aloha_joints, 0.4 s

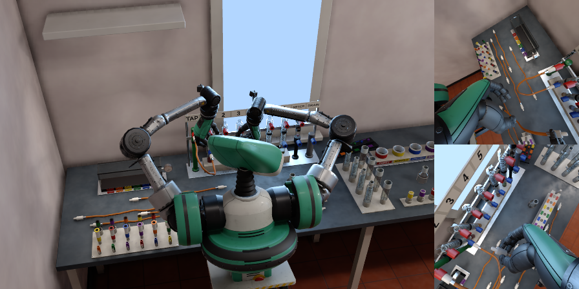R joints 141 43 -107 108 -70 79 -22, 510 -67 282, 24 69 -68, 8 -71 -70, 9, tips 15 33 124, 25 56 126, 7 58 125, -10 43 56, -22 42 51. L joints 153 31 -106 99 -52 101 -14, 440 59 356, 17 -49 -85, 13 -85 51, 37, tips 15 -21 124, 24 -73 126, 7 -73 125, -10 -40 65, -22 -40 59. Torso joints 172. Base. Camera -1066 272 1520, 78 -12 -62, -17 -99 -2
[2.666, 0.539, -1.841, 1.731, -0.913, 1.754, -0.251, 0.38, 0.015, -0.021, 0.124, 0.024, -0.073, 0.126, 0.007, -0.073, 0.125, -0.010, -0.040, 0.065, -0.022, -0.040, 0.059, 2.464, 0.749, -1.871, 1.883, -1.215, 1.373, -0.391, 0.10, 0.015, 0.033, 0.124, 0.025, 0.056, 0.126, 0.007, 0.058, 0.125, -0.010, 0.043, 0.056, -0.022, 0.042, 0.051, 0.172, 0.000, 0.000, 0.000]

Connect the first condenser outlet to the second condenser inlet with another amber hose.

[2.599, 0.630, -1.852, 1.735, -0.744, 1.679, -0.152, 0.38, 0.014, -0.021, 0.124, 0.024, -0.073, 0.125, 0.006, -0.072, 0.125, -0.010, -0.040, 0.066, -0.021, -0.039, 0.059, 2.547, 0.855, -1.800, 1.917, -1.200, 1.338, -0.472, 0.00, 0.020, 0.052, 0.117, 0.021, 0.040, 0.119, 0.006, 0.054, 0.124, -0.010, 0.043, 0.056, -0.021, 0.042, 0.051, 0.173, 0.000, 0.000, 0.000]
